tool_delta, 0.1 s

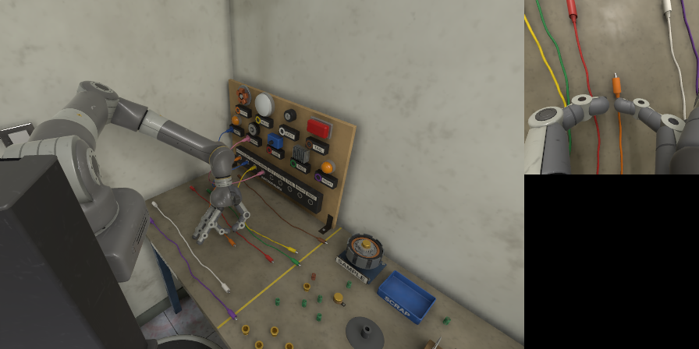R -111 764 725, 13 90 -41, -87 -10 -48, 6, tips 0 -16 158, 30 125 157, 0 14 160, -30 124 157. Base. Camera 798, 0 58 82, 100 0 0

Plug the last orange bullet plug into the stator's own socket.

R497500506500500500501t500500500i500500500m500500500r500500500 B500500500
